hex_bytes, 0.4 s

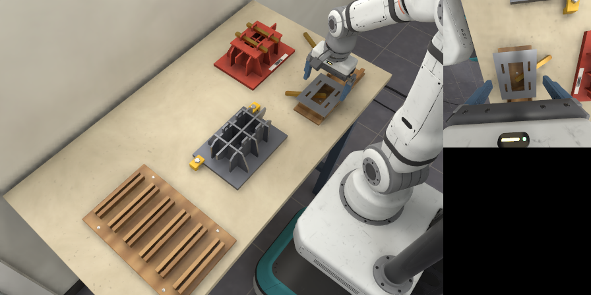R 289 847 742, -1 100 -1, -75 0 66, 110. Camera 928, 0 85 53, 100 0 0

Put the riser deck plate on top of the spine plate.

7ED80186A800800800000
